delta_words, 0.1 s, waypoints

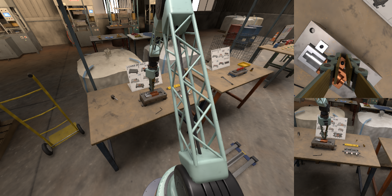R 50 663 878, 0 100 0, 55 0 84, 14. Base. Camera 775, 0 67 75, 100 0 0

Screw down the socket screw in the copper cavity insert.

R right 0 cw 1 close 14
